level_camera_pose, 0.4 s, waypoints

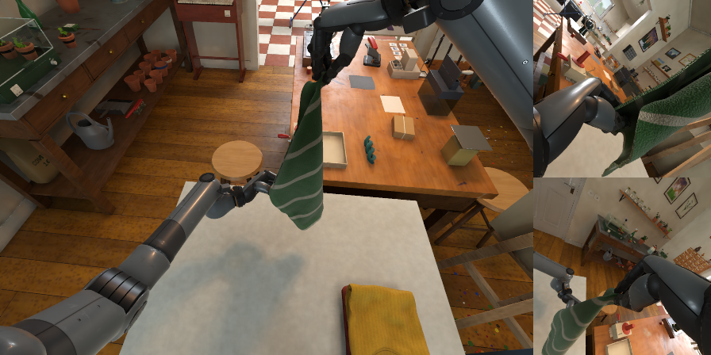R 99 231 420, -15 98 11, -78 -19 59, 0, tips 16 36 125, 24 52 125, 6 52 125, -13 48 121. L 63 602 433, 96 1 -28, -28 -1 -96, 0, tips 16 -36 125, 24 -51 125, 6 -54 127, -13 -47 121. Base. Head 0 52. Camera 1568, 0 79 62, 100 0 0
R525558355485598511422481559000t500500500i500500500m500500500r500500500 L516650358596501472472499404000t500500500i500500500m500500500r500500500 B500500500 E500500

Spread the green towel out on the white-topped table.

R526557354486598512427481565000t503521493i499487495m500495498r500501500 L510648358596508473473499404000t502479493i499511496m500509496 B500500499 E501500
